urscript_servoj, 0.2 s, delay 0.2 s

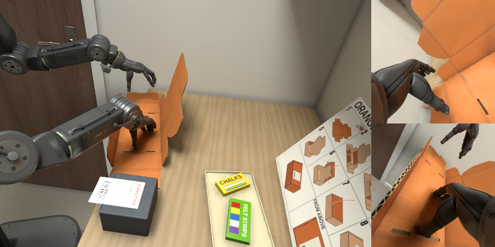R joints 35 12 -56 73 44 -49 -28, 521 31 862, 13 -5 -99, 38 92 0, 81, tips 14 -8 102, 18 89 104, 3 95 104, -11 90 102, -24 88 86. L joints 5 20 -9 105 8 -56 17, 542 244 942, 24 0 -97, -97 -2 -24, 81, tips 12 10 103, 22 -82 107, 4 -90 106, -11 -90 102, -24 -88 86. Torso joints 863. Base. Camera 482 -645 1442, 21 77 -60, 97 -21 7
servoj([0.6101, 0.2110, -0.9794, 1.2681, 0.7701, -0.8518, -0.4936]) # right
rq_move(0) # right
set_thumb([0.014, -0.008, 0.102]) # right
set_index([0.018, 0.089, 0.104]) # right
set_middle([0.003, 0.095, 0.104]) # right
set_ring([-0.011, 0.090, 0.102]) # right
set_little([-0.024, 0.088, 0.086]) # right
servoj([0.0870, 0.3491, -0.1552, 1.8297, 0.1342, -0.9855, 0.3012]) # left
rq_move(0) # left
set_thumb([0.012, 0.010, 0.103]) # left
set_index([0.022, -0.082, 0.107]) # left
set_middle([0.004, -0.090, 0.106]) # left
set_ring([-0.011, -0.090, 0.102]) # left
set_little([-0.024, -0.088, 0.086]) # left
set_torso([0.863])
set_base([0.000, 0.000, 0.0000])

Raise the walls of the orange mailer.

servoj([0.6047, 0.2091, -0.9805, 1.2445, 0.7808, -0.8299, -0.5141]) # right
rq_move(30) # right
set_thumb([0.013, -0.006, 0.102]) # right
set_middle([0.003, 0.084, 0.106]) # right
set_little([-0.024, 0.088, 0.085]) # right
servoj([0.0917, 0.3514, -0.1543, 1.8267, 0.1386, -0.9843, 0.2987]) # left
set_thumb([0.012, 0.011, 0.104]) # left
set_index([0.018, -0.089, 0.105]) # left
set_middle([0.004, -0.089, 0.105]) # left
set_base([0.000, 0.000, 0.0003])
